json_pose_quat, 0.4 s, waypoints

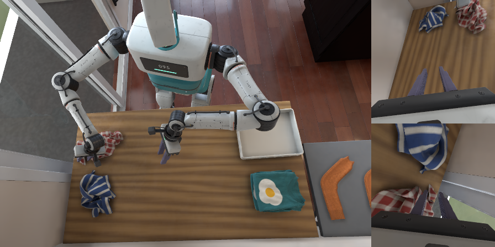R 592 -373 868, 33 -56 -76, 39 -66 65, 37. L 493 58 990, 47 -25 -85, -78 -56 -26, 40. Base. Camera 575 256 1899, -27 -14 -95, -25 97 -7
{"right": {"position": [0.592, -0.373, 0.868], "rotation": [0.332, 0.906, 0.248, 0.090], "gripper": 0.037}, "left": {"position": [0.493, 0.058, 0.990], "rotation": [0.002, -0.839, 0.468, -0.276], "gripper": 0.040}, "base": [0.000, 0.000, 0.000]}

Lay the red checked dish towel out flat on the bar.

{"right": {"position": [0.610, -0.405, 0.831], "rotation": [0.364, 0.903, 0.214, 0.086]}}
